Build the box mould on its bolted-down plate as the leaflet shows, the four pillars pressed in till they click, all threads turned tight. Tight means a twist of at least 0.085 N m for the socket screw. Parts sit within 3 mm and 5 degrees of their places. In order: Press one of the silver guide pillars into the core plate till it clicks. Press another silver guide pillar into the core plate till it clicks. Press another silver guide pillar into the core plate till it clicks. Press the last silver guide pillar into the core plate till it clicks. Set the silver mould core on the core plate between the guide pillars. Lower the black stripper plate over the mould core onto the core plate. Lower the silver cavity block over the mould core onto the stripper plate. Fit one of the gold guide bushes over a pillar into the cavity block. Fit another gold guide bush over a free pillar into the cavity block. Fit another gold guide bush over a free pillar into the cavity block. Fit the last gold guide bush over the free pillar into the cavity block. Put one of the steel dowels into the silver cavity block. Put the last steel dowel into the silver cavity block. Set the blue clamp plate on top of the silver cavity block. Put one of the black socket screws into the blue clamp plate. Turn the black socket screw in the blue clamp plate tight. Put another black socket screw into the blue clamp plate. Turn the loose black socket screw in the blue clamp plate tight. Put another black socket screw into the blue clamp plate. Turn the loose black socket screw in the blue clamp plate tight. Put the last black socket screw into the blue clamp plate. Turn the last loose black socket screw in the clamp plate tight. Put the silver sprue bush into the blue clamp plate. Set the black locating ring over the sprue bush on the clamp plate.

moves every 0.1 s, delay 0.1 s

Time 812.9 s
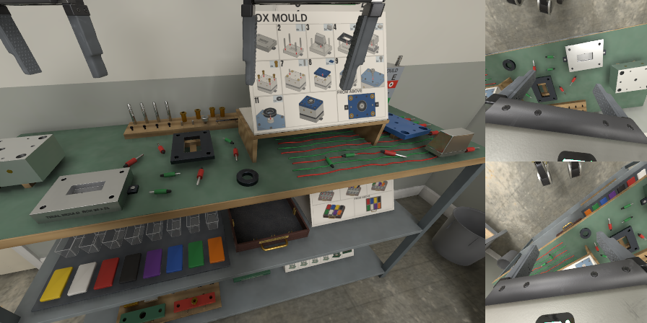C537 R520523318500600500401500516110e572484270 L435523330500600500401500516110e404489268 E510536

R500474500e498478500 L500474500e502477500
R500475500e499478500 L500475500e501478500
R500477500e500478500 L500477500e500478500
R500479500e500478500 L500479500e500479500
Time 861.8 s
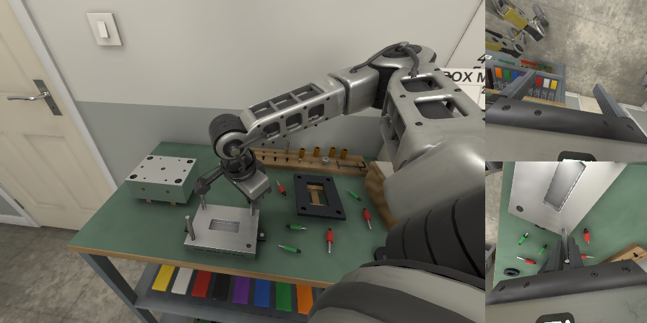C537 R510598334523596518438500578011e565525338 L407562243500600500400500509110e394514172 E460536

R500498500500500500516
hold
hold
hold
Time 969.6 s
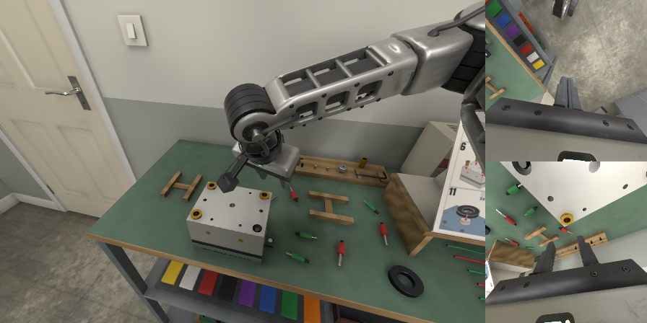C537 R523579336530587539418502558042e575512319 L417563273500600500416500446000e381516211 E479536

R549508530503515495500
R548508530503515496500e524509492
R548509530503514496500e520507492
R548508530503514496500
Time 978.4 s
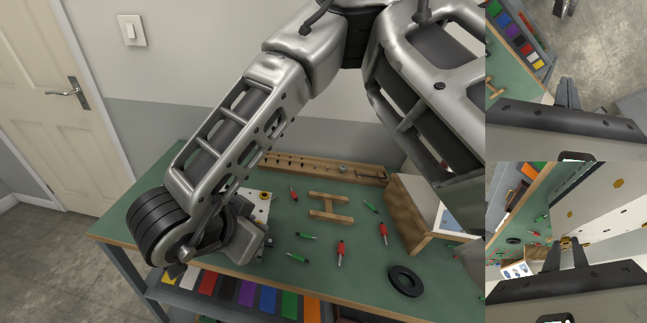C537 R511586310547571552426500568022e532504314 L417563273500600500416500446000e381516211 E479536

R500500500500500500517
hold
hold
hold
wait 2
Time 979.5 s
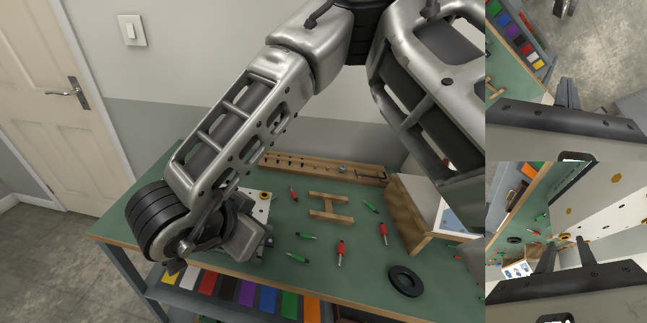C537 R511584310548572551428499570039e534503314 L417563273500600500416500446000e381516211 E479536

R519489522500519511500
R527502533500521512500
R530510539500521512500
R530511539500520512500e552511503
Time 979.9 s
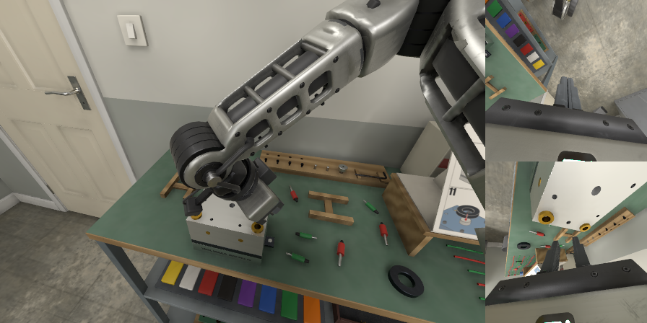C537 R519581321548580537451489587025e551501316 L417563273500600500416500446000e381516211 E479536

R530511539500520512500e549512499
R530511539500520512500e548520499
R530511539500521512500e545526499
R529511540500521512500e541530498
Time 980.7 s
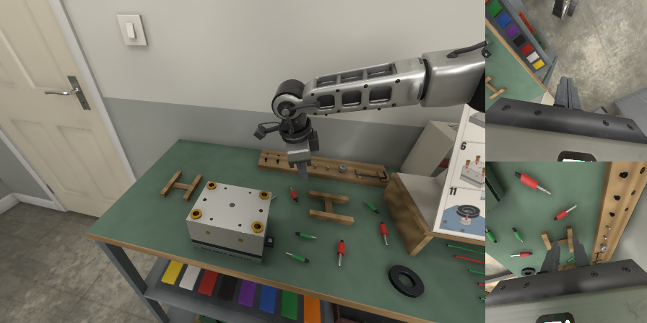C537 R543590353531594511512485598025e588519316 L417563273500600500416500446000e381516211 E479536

R528511540500520512500
R527510541500521512500
R528510541500521512500
R526510540501520511500
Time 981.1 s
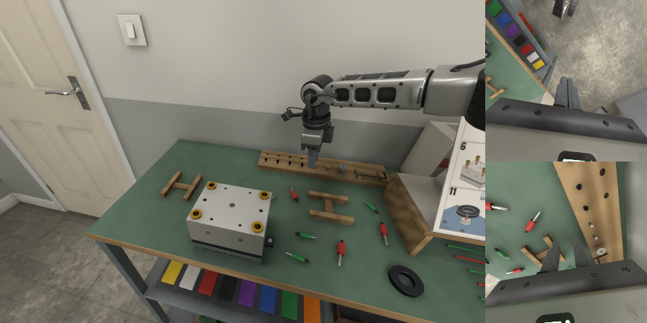C537 R556595373514599502547492588025e592525316 L417563273500600500416500446000e381516211 E479536

R520513531501517510500
R512515521501514508500
R505511511501508505500
hold
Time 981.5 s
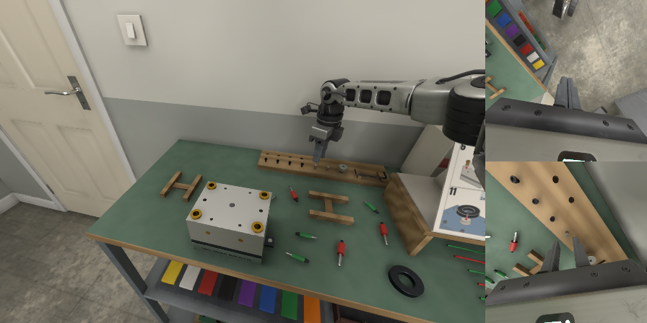C537 R564601385501600500567500574025e589531318 L417563273500600500416500446000e381516211 E479536

hold
hold
hold
R499508501
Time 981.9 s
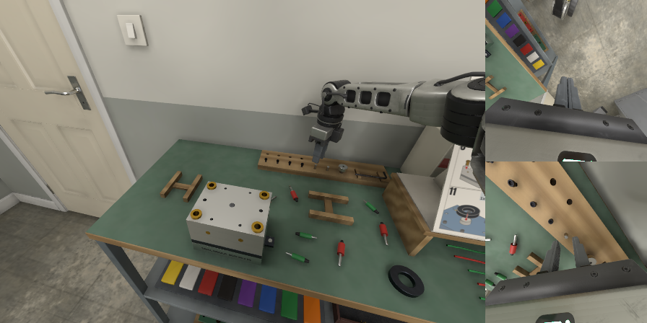C537 R564601385500600501568500574025e589532318 L417563273500600500416500446000e381516211 E479536

R499515502
R499519501499499500500
R499517501
R499512500500500500500
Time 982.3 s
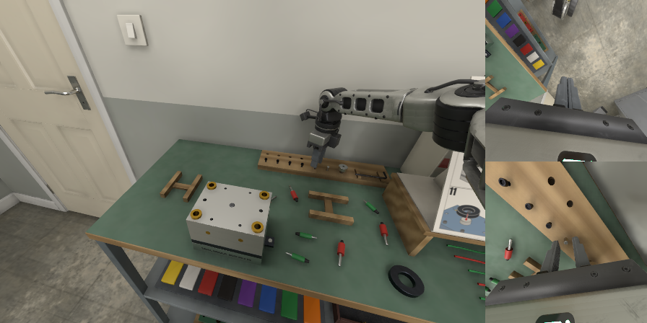C537 R564607386500600500567500574025e587534319 L417563273500600500416500446000e381516211 E479536

hold
hold
hold
R500500500500500500475
hold
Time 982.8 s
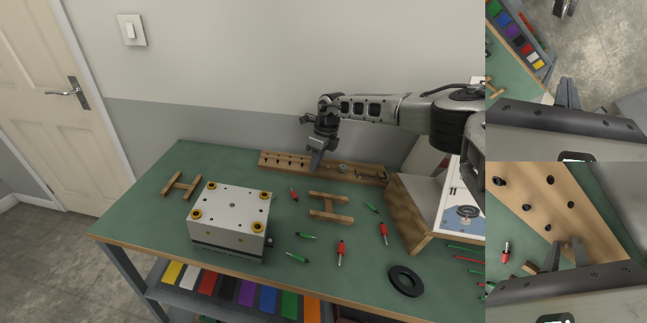C537 R564609386500600500567500574025e586536320 L417563273500600500416500446000e381516211 E479536

hold
hold
hold
hold
R500492500
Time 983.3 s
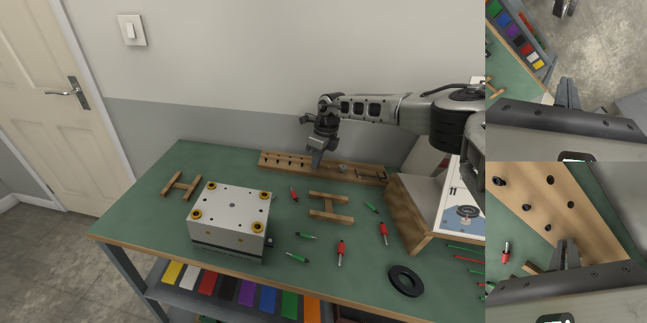C537 R564609386500600500567500574006e586536320 L417563273500600500416500446000e381516211 E479536

R500485500
R500487500
R498493499500499500500
R489491493500494500500
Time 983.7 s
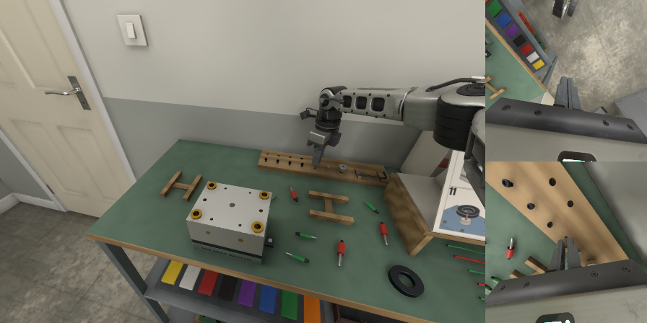C537 R564605386500600500567500574006e587534319 L417563273500600500416500446000e381516211 E479536

R478485485500489500500e505485496
R467482477500485500500e506484495
R460484472500483500500
R457485470499482500500
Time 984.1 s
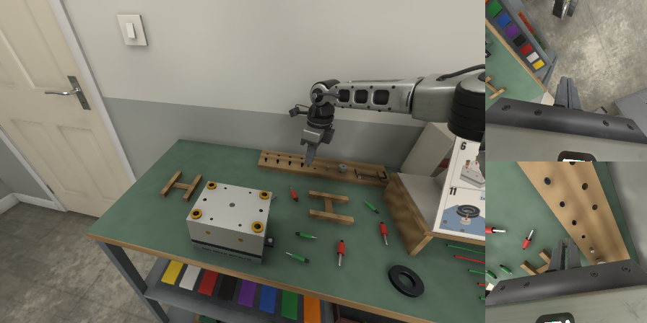C537 R553599378500600501553500585006e589529318 L417563273500600500416500446000e381516211 E479536

R456485470499482500500
R455484470500482500500
R456485470500482500500
R456485470499482500500e486488504
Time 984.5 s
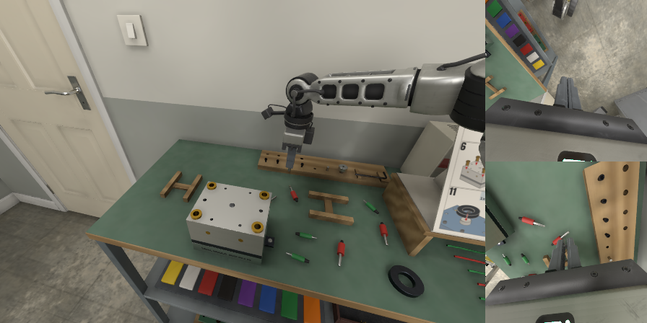C537 R534592365500600501529499596006e588525318 L417563273500600500416500446000e381516211 E479536

R456485470499482500500e482487505
R456485470499482500500e480487505
R456485470499482501500
R456484470500482501500
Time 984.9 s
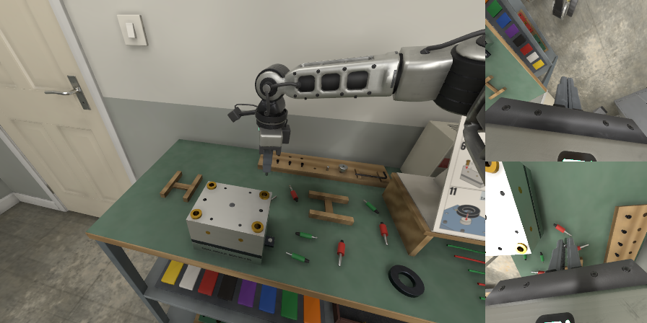C537 R516586351500600500502500600006e581520320 L417563273500600500416500446000e381516211 E479536

R456484470500482500500
R456485470500482500500
R456485470499482500500
R456487470500482500500e464488501
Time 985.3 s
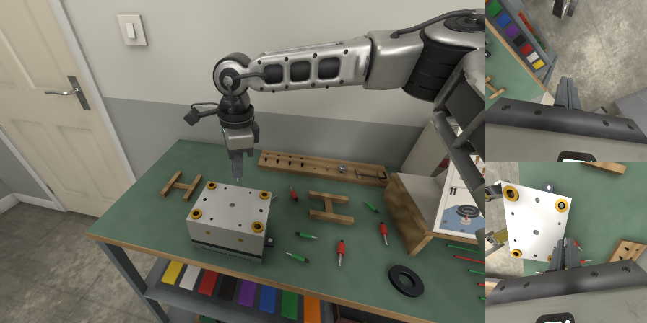C537 R499580340500600500478500598006e569516322 L417563273500600500416500446000e381516211 E479536

R458491471500482500500
R470505479500482500500
R483519488499485501500
R494517496499491501500
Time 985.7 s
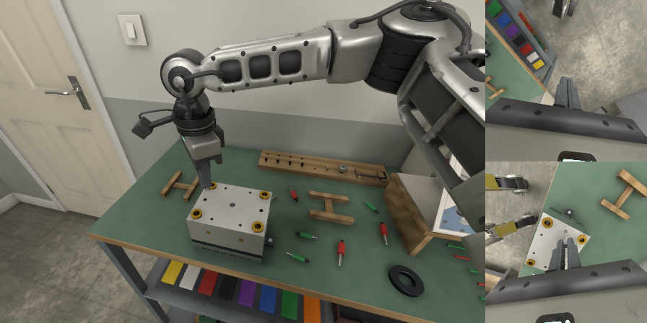C537 R482578327501600500451500587006e554513322 L417563273500600500416500446000e381516211 E479536

hold
R500500500
hold
hold
R500502501
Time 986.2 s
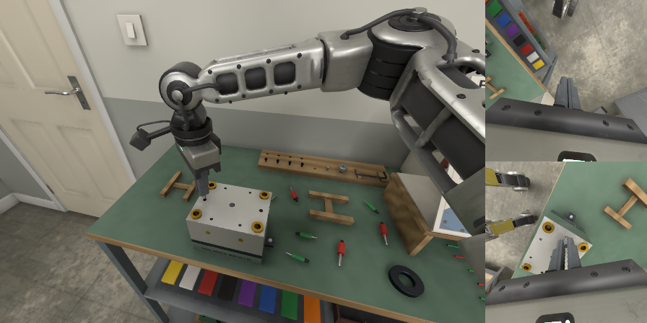C537 R481581327500600500446500584006e552516323 L417563273500600500416500446000e381516211 E479536

R500503501
R500504500
R500505500
R500506500
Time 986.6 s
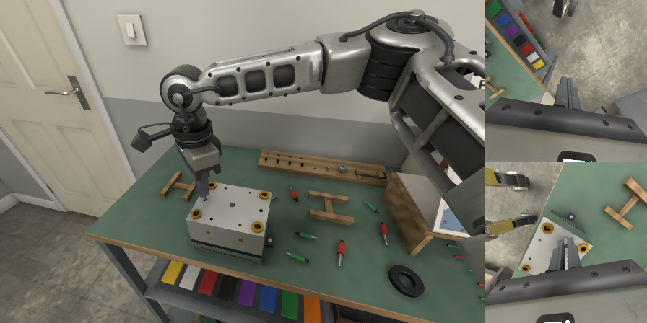C537 R481583327500600500446500584006e552516323 L417563273500600500416500446000e381516211 E479536

R500505500
R500503500
hold
hold
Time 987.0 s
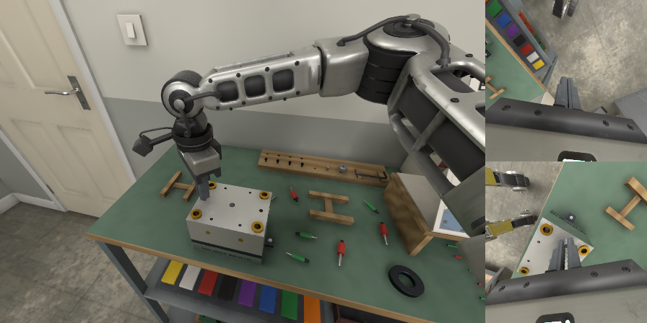C537 R481584327500600500446500584006e552517323 L417563273500600500416500446000e381516211 E479536

hold
R500504500
R500508500
R500508500
R500505500
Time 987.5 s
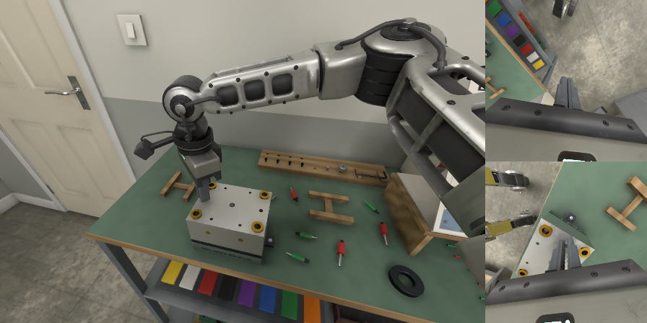C537 R481587327500600500446500584006e552518324 L417563273500600500416500446000e381516211 E479536

hold
R500501500
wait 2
Re498493498
Re495484495
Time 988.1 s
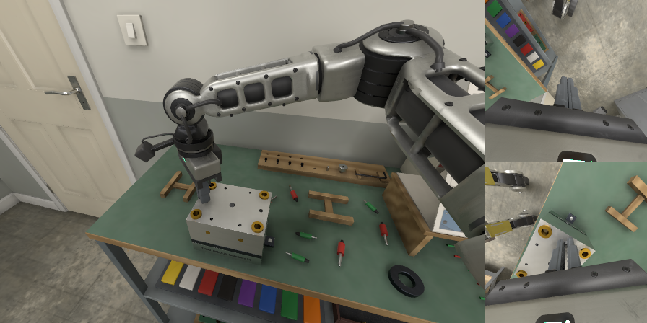C537 R481587327500600500446500584006e552519324 L417563273500600500416500446000e381516211 E479536

Re492477492
Re491474490
Re489475489
Re489477488
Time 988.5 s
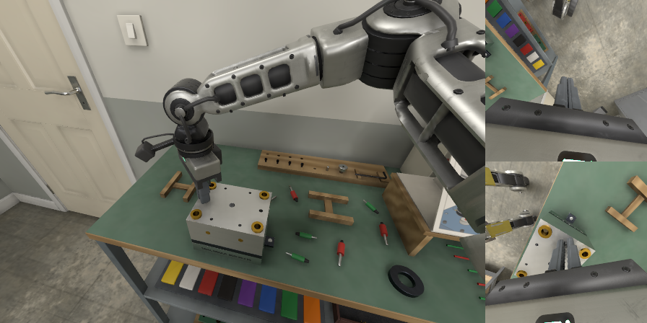C537 R481587327500600500446500584006e549510321 L417563273500600500416500446000e381516211 E479536

hold
hold
hold
hold
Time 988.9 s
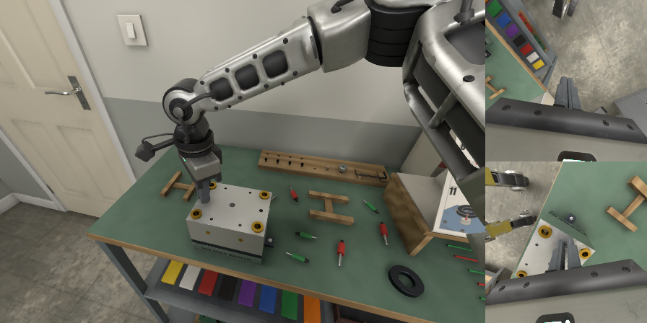C537 R481587327500600500446500584006e547504317 L417563273500600500416500446000e381516211 E479536

R500501500501500500516
hold
hold
hold
R500498500
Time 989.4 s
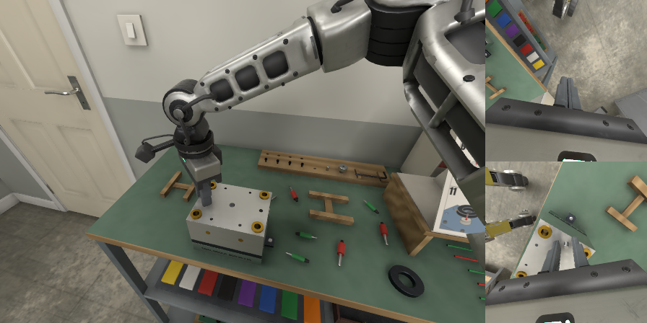C537 R481588327500600500446500584022e547504317 L417563273500600500416500446000e381516211 E479536

R500491500
R502484501500501500500
R511486507500505500500
R522492514500510500503
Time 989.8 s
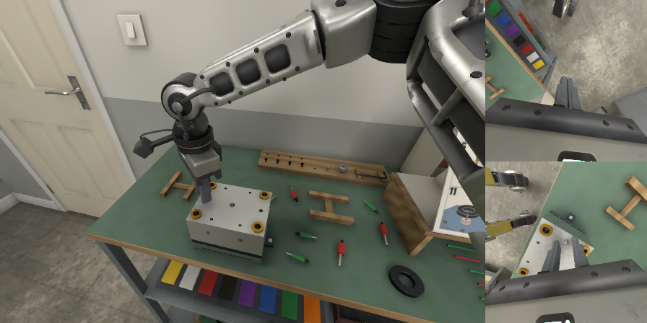C537 R481584327500600500447500585022e548502317 L417563273500600500416500446000e381516211 E479536

R534499520499514500500
R542503524499516500500e537507502
R545505526500517500500e541515504
R545506526500516500500e541520503
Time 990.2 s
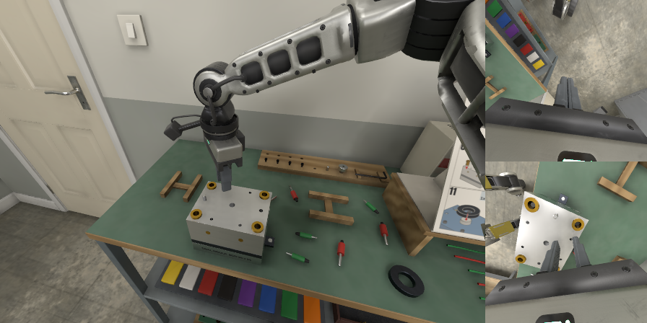C537 R494583335500600500464500593025e560503317 L417563273500600500416500446000e381516211 E479536

R544506526500516500500e540522501
R545506526500517499500e535518498
R545506527500517499500e532517496
R545506526500516499500e530518494
